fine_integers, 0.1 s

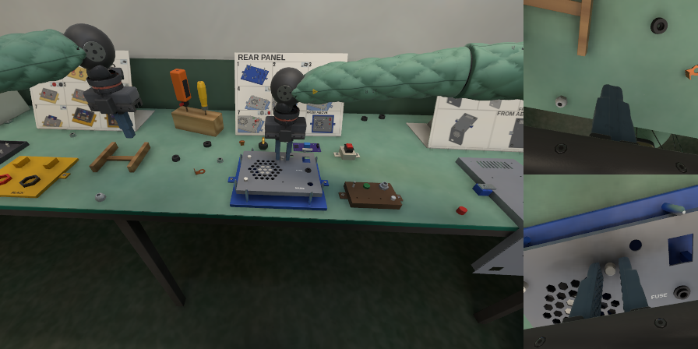R 693 -29 63, 0 0 -100, 0 -100 0, 19. L 659 402 149, 0 0 -100, 0 -100 0, 0. Base. Head 3 41. Camera 145 7 469, 75 4 -66, 5 -100 0
69345,-2941,6324,-31407,-20,-9,1932,65910,40209,14936,31396,68,1,0,0,0,0,524,7163

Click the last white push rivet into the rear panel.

69128,-3364,8025,-31390,-15,-32,1933,65940,40212,14892,31394,67,-1,18,0,2,-1,544,7161
